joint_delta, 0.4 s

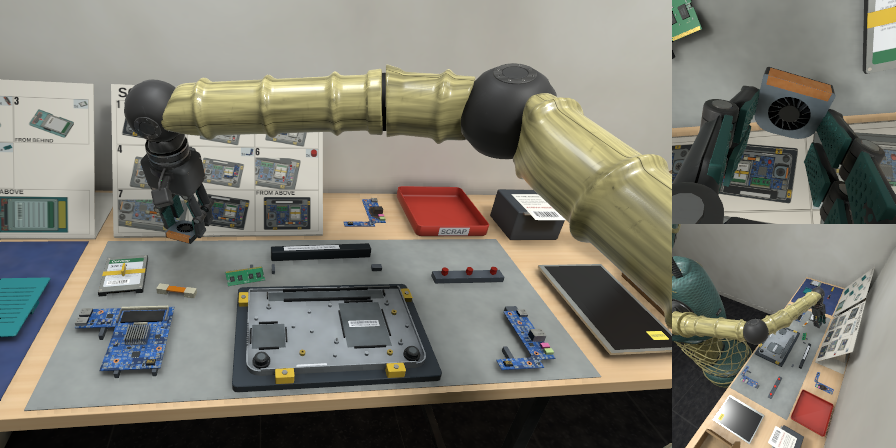R joints 101 5 76 71 -93 -82 -77, 891 145 90, 27 -14 -95, 59 81 5, 49. Torso joints 543. Camera 135 186 540, 78 -35 -52, -36 -93 8

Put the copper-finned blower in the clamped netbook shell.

R505605531677473572747491
